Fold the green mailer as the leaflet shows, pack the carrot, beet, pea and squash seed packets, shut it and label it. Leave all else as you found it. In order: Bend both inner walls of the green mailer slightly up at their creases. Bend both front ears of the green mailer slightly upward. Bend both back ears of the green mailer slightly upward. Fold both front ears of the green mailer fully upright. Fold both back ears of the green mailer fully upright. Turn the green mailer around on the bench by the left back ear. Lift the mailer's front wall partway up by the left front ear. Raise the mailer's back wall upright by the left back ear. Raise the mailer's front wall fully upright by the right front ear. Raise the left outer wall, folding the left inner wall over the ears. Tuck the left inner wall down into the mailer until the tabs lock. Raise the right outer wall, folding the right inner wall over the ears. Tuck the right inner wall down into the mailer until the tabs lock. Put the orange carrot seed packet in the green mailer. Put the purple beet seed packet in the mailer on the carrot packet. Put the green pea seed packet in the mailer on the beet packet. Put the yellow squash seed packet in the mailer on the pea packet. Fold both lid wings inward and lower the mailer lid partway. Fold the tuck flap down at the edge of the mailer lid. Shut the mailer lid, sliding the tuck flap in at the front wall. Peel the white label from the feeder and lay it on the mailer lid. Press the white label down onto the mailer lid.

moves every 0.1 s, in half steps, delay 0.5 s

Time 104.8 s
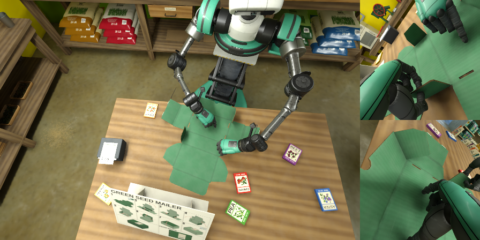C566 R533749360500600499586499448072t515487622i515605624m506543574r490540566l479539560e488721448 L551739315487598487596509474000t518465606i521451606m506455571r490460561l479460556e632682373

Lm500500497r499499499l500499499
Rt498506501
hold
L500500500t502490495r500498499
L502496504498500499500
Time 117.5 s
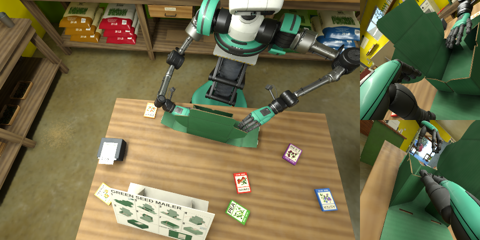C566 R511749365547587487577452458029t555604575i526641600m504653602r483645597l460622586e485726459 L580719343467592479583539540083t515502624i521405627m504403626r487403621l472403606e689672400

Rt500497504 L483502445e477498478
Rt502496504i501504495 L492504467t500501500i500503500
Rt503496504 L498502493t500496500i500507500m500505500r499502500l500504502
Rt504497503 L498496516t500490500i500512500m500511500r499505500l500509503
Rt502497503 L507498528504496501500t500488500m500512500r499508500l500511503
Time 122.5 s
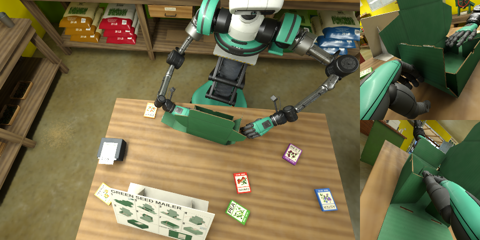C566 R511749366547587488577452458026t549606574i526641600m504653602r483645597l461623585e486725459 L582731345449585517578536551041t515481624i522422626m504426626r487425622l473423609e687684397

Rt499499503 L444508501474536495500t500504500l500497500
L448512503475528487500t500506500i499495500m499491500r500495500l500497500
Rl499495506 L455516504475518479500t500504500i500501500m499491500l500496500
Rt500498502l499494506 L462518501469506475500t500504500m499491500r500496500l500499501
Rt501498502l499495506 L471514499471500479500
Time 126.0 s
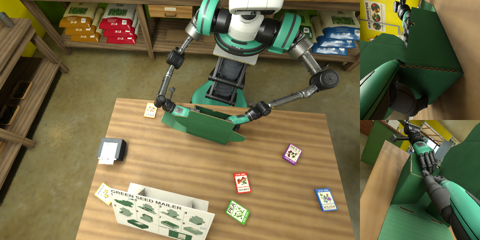C566 R511749366547587489577453457026t551605574i526640602m504653602r483645597l460622586e485725459 L561741340468572439595525480025t515469623i521428625m504428625r487430622l473430609e676696391

R502524501 L496524499502500494500t505484495i500510498r500503499
Rl501494507 Lt505483495i500510498l500501500
Rl501493508 Lt506482494m500504499
Rl501493507 Lt504482494i500512497m500506499r500502500l500501500
Rt499501500 Lt505481493
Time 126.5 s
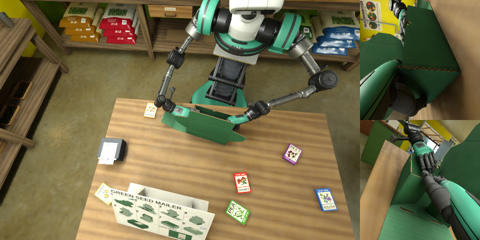C566 R511749366547587489577453457027t551605574i526641601m504653602r483645597l460623585e486725458 L561742339471572437596520480020t514467622i521432625m504431624r488432621l473432609e675697391

Rl500496504 Lt505480492i500512496
Rt499500500l500496504 Lt506479492r500503500
Rt501499500 L496524499500502497500t506478491i499511496
L494532498t506479492i499510497r500503499
Rt501499501 L494538498501502496500t505483495i499509498r500503499
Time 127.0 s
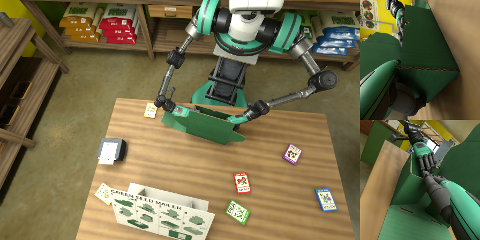C566 R511749366547588488577453458027t550605575i526641601m504653602r483645597l460622586e485725458 L561743340473573437596519480017t513466622i521435625m504433624r488433621l473434609e675697390

L494546498499500494500t505486496i500506498m500502499
Rt500500502 L494546498t505489497i500505499r500501500
Lt506489497i500502499m500499500
Rl500497504 L495542496t506490497i500499500
Rt500499501 Lt506491498
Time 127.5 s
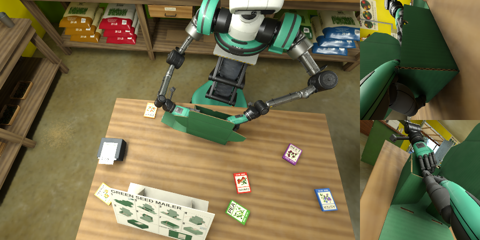C566 R511749366547588489577453457026t550606574i526641601m504653602r483645597l460621587e486725458 L561743340474573437597517480014t512465622i520437624m504435624r488434621l473434609e674697390

Rt499499501l500497503 Lt506491498
Rt500499501l500498503
Rt502498501 Lt506491498
Rt503498501 L498532493493502502500t507479492i500506498m500502499r500502500
Rl500497504 L498524493492502504500t509466484i500513495m500506498r500504499
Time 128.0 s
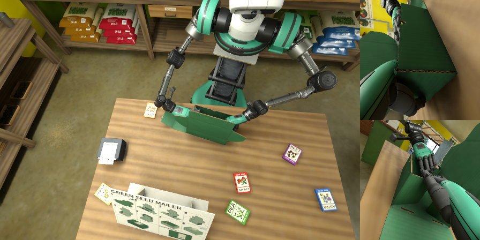C566 R511749366547588489577453457026t551606574i526641601m504653602r483645597l460621586e486725458 L561745340477576439597515482013t510467622i520441623m504436623r488436621l473434609e673697389

L498516493492502507500t510464482i500514495m501507498
Rt501499502l499496505 L496506495494502508500t510463481i500514495m501508498r500504499l500503500
L495504496t509463481i499514495l500504500
Rt499499502 L494504498494504508500t509462480m500506498l500505500
Rt497499502l498495506 L494506498r501503499l500503499
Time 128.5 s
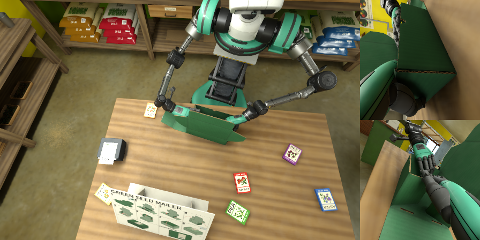C566 R511749366547587489577453457027t552605574i526641601m504653602r483645597l460625583e486725458 L561745340477576439597515481014t510468623i520440623m504436623r487436621l473434609e673697389

Ll500503499
Rt500499502 Lt508462479
Rl499494506
Rt503498502 Lt507463480
Rt500499502 L494514498t506470486i500506498m500502500r500502500l501502500
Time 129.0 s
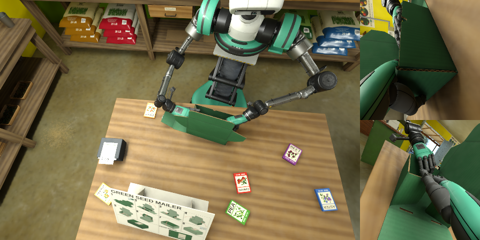C566 R511749366547587489577453458028t554604574i526641600m504653602r483645597l461625582e485725458 L562744340477575438597516483004t512465622i520448622m505443622r487439620l473437610e674697390

Rl499495504 L494524498495506504500t505475490i500503499m500501501r500501500
Rl499495505 L494536498494506501500t504479492i500501500m500499501
Rt499499503l499495505 L494546498496504499500t505482494l500502500
Rt499499503 L494550498t505483495i501500500m500499500
Rt498499503l500496503 L495548496t506485495i500499500m500499500
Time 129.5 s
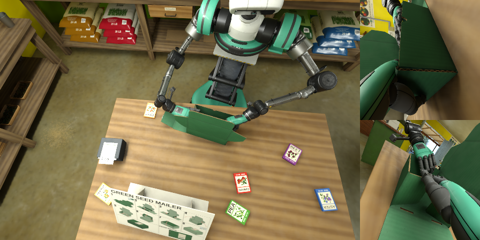C566 R511749366547587489577453457028t554604573i526641600m504653602r483645597l460622586e485725458 L562744340477575438597516483004t512465623i520448622m505443622r488440620l472437609e674697390

Rl500497503
Rt496499503 Lt507486496m500499501r500499500l500502499
Rt499499503l500499502 Lt507487497i500499501m500499501
R500526497 L498538493t507490498i501497501m500498501l500501500
R500528497 L498526493491502506500t506491498i501496501r499499501
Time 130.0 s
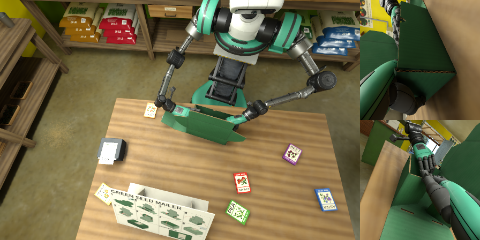C566 R511749366547588490577453457027t553605574i526641600m504653602r483645597l460619588e486725458 L561745340478576439597514482007t509466623i521447623m505442623r488440621l473438610e673697389

Rl500498503 L498516493491502508500t506492498m500498500
R500528500t499498502 L498504493492502511500t506493499i500498501
Rl499498503 L498502493t505493499
Rt501498502l499498503 Lt504493499i500499501r500501500
Rt499499503 Lt503493498
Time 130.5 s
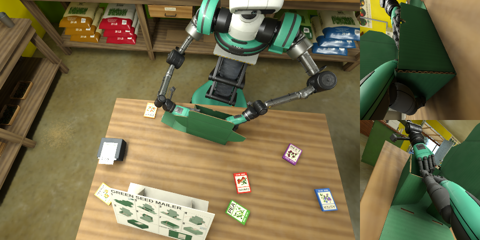C566 R511749366547587490577453457027t553605574i526641600m504653602r483645597l460621586e486725458 L561745340478577440597514482010t510467623i521444623m505440624r488439621l473439609e673697389

Rt500499503l499496505 Li500499500
Rt497500502l498494506
Rt498499502l498494507 Lt503481494i499506498m500503500r501502499l499502499
Rt500499502l498494506 Lt505467485i499514494m500507497r501504499l499503499
Lt507458478i499518492m500509496r501505498
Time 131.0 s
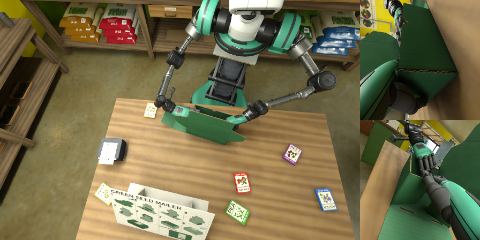C566 R511749366547587489577453458027t552605574i526641600m504653602r483645597l461626582e485725458 L561744340475574438597517481014t514469624i521441625m504439624r487439621l473438610e674698390

Rt501498502 L498510499
Rt501498502 Lt507459478m500505498
Rl499496505 Ll500504499
Rt499499503
Rl499496505
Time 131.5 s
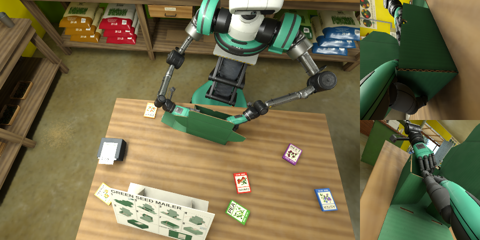C566 R511749366547587489577453458027t551605574i526641600m504653602r483645597l460623585e486725458 L561744340475574437597517482006t514466624i520448622m504443623r488440621l473438609e674698390

Rt498499502 Lt507461479
Rt500498502l498495505 L497516498499504504500t506467484i500508497m500503499r500504499l499503499
Rt501498502l498495505 L497528498499504502500t505473488i500505498m500502499r500503499
Rt500499502 L496538499497504500500t505477491i500503499m500500501r500502499
Rt499499502l499496504 L496548499497504500500t504480492i500502499r500501500l500501500
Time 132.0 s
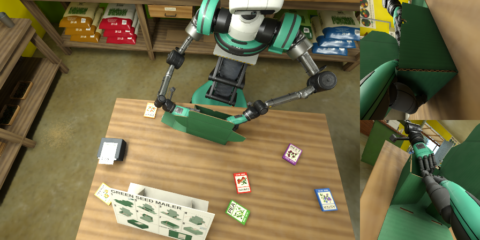C566 R511749366547587489577453458027t551605575i526641600m504653602r483645597l460624584e486725458 L561744340476574437597516482004t513465624i520448622m504444623r488440621l473438609e674698390

Rt498500502 L497552498t504482494i500501500
Lt504483494i501500500m500499500
Rl500496504 Lt505484495
Rt500499502l500497504 L496548495493502502500
Rt502498502 Lt506485496i500499500
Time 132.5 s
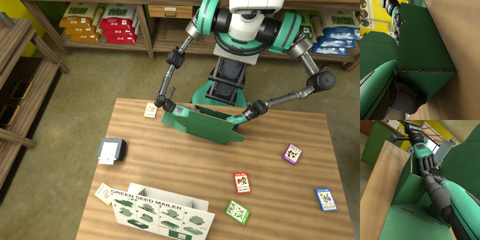C566 R511749366547588489577453457027t550605575i526641600m504653602r483645597l459622586e486725458 L561744340477574437597514482005t512466624i520448622m504443624r488441621l472438609e673698390

Rt503498502l501497504 Lt507485496
L498546493t507486496
Ri500500499 L498538493t507488497i500498501m500499500e506516509
Rt502498501 L499528492490502507500t507490498m500498501
R500530500t502498501 L499516492490502510500t507491499i500497502
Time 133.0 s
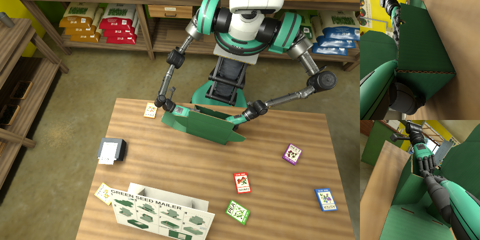C566 R511749366547587489577453457026t550606574i526641600m504653602r483645597l459623585e486725458 L561745340478577440597514482007t509467623i521447623m504442624r488441621l473438609e673697389

R500530500t503497501i501504495 L500506493t506492499i500498501
Rt501498502 L499504494491502508500m500499500
Lt504493498i500499500
Rl498495505 Ll499500500
Rt502498503
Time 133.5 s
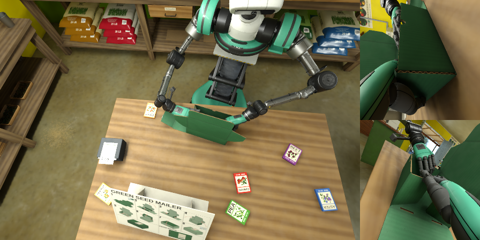C566 R511749366547587489577453457026t552605574i526639602m504653602r483645597l461623585e486725458 L561745340477577440597515482009t510468624i521445623m504441624r488441621l473438609e673696389

Rt501499503l497495505 Lt503492498
Rt499499503 Lt504480493i500506498m500503499r500502499l500501500
Rt496500503l497495505 Lt506466485i499514494m500507497r500504499l500502500
Rt499498502 Lt508457477i499518492m500510496r500505498
Li499513494l500503499
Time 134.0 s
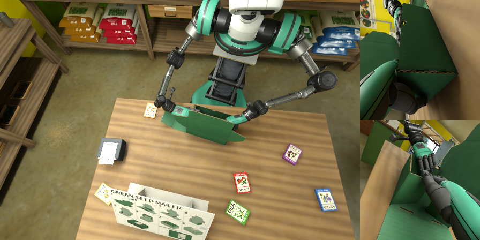C566 R511749366547587489577453458027t551605574i526640601m504653602r483645597l462623585e485725458 L561744340475574438597517482012t513468624i521442624m504440624r488441621l473438609e674697390

Rt500498503l498497504 L498508496499504504500t508458477i499513494r501506498l500504499
Rt499499503
L498508496l500503500
Rt498500502
Li503514493
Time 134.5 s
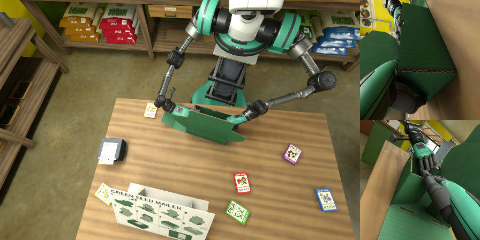C566 R511749366547587489577453458026t550606574i526641601m504653602r483645597l460622586e486725458 L561744340476574437597516482004t513466624i521449622m504444623r487441621l473438609e674697390

Rt499499502l498494507 Lt508459477l500504499
Rt501498501 L498516496t507466484i503510496m501504499r500504499
Rl499493507 L498528496498504503500t506471487i502506497m501502499l500503499
Rt500499501l499492508 L498540496497504500500t505475490i502504499m501501500r500503499
Rt499500502 L498552496498504499500t505478492i500502499
Rt500500502l499496504 L498554496t505480493i500501500m499500500r500502499l500502500
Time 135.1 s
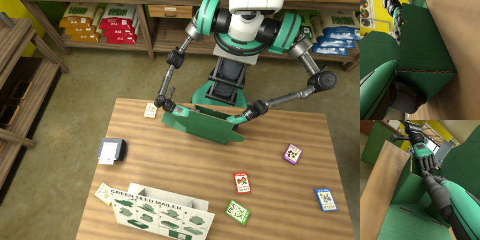C566 R511749366547587488578453458027t551605575i526641601m504653602r483645597l460624583e485725459 L561744340476575438597516482004t512466624i518448622m504444623r488441621l473438610e674697390

Rt499500502 L498554496t505481494
Rt500499501l500497503 Lt506482495i500501500
Rl500497503 Lt507483495i500500499
Rt500498502l501497503 L499550492490502503500t507484495i500499500m501499500r500501500
Rt502498502l501498503 L499540492489502504500t507487497i500498501m501498501
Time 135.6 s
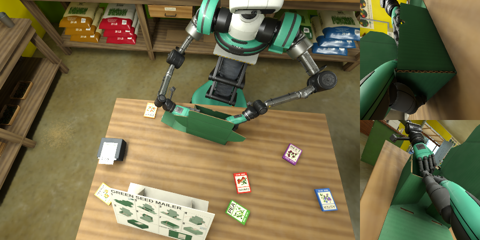C566 R511749366547588488577453458026t550605575i527641601m504653602r483645597l459621587e486725458 L561744340477575438597514481005t511466624i521448623m505444624r487441621l472439609e673697389

Rt501498502 L499528492491502508500t507489497i500497501
L499516492t507490498
Rt499499503 L499504492490502510500t506491498m500499500
Rl499495506 L499502492i500499501
Rt498499503 L498502493494502508500i500499501
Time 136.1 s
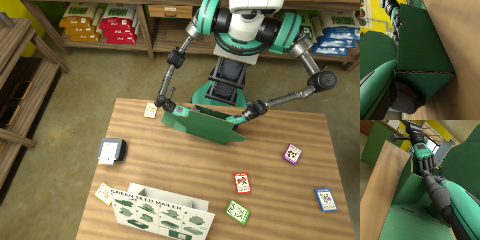C566 R511749366547587489577453458026t549606574i527641601m504653602r483645597l460622586e486725458 L561745341478577440597513481006t509467624i521447623m504444623r487442621l472439609e672696388

Rt498499503l498494506 Lt503491498
Lt503491498i500499500
Rl498494506 Lt503490498
Rl498495505 L500508497t504478492i500506497m500503499r501503499
Rt500498502 Lt506464484i499514494m500507497r501504498l500503499
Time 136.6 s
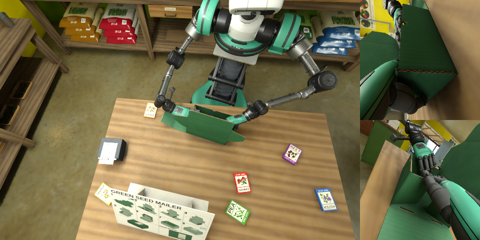C566 R511749366547587489577453458026t551606574i527641600m504653602r483645597l461624584e485725458 L561744340475575438597516481010t512468625i521444624m504442624r487441622l473439609e674697389

Rl498495505 L500510497t507456476i499518492m500509496r501506498
L498510496
Rt500499503 Lt508457476
Rt500499503 L498510496
Rt499499503l498496505
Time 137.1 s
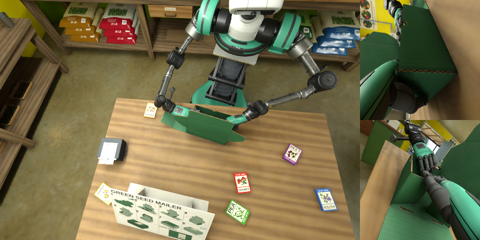C566 R511749366547587489577453458026t550606574i527641600m504653602r483645597l461622586e485725458 L561744340475574438597517481008t513467625i521446623m504443624r487441622l473439610e674697390

Rt499499502 Ll499503499
Rt500498502l498496504 Lt508458477
Rl498496504 L498518496498502503500t507465483i502510495m500504498r500505498
Rt500499502l498496504 L498528496496502502500t506470487i502507497m500502499r500504498l500502500
Rt500499502 L498540496497502500500t506474490i502505498m500501500r500504499
L498550496498502499500t505477492i500503499r501503499
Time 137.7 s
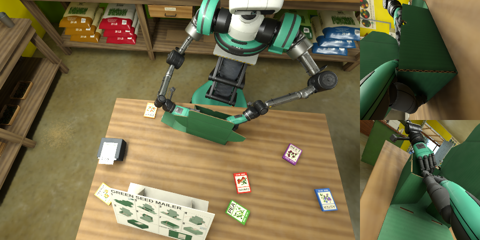C566 R511749366547587489577453458026t550606574i527641600m504653602r483645597l460622586e486725458 L561744340476574438597516481004t513466624i518449622m504445623r488441622l473438609e674697390

L498552496t505479493i500502499r501502499
Rt500499502 L498552496t505481494i499501500m500501500
hold
Rl500497504 Lt507482495i500501500r500501500
Lt507483495i501500500m501500500
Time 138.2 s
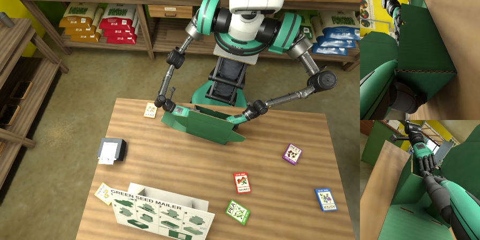C566 R511749366547587489577453458026t549606575i527641600m504653602r483645597l459623585e486725458 L561744340476574437597515481004t512466624i521449622m504444623r487441621l473438609e673697390

Rt500499501 L499540492t507486496i500499500m500499500
Rl500496505 L499528492491502506500t507488497i500498500
R500532500 L499514492491502508500t507489498i500498501m500498501
R500532500l500495506 L499504492492502511500t507490498i500498501
L498500493t506491498i500498501
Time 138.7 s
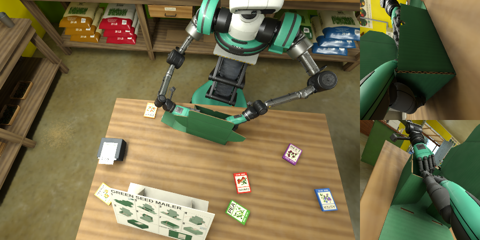C566 R511749366547587489577453458026t549606575i527641600m504653602r483645597l459624584e486725458 L561745341477577440597514482005t509467624i520448623m504444624r488442621l472439609e673696389

hold
Rl499494507
Lt503491498
Lt503490498
Rl498494507 Lt504478493i500506498m500503499r500503499
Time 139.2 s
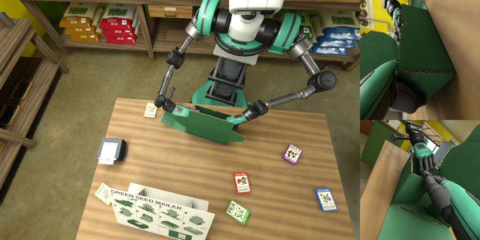C566 R511749366547587488577453458026t549606574i527641600m504653602r483645597l460625582e485725459 L561744340476576439597516481008t511467625i521445624m504442625r488441622l473439609e673696389

Lt506464484i499513494m500507497r500504498l499503499
L498508496t508456475i499518491m500509495r500506498
Rl498493508 Li499515492
Rl498492508 L498508496t508456475i500515493m501509496r501506498
Ll500504499
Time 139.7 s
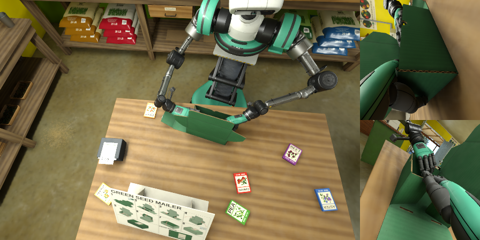C566 R511749366547587488578453458026t549606574i527641600m504653602r483645597l461625583e485725459 L561744340475574438597517481010t513468625i521445624m504442625r488441622l473439609e674697390

Lr501507497
Rl498493506 Li503516492m500508496
hold
Ri500500499l498495505
Rt500499503 L496516495498502503500t508463483i502512495m500505498r501505498l500503500
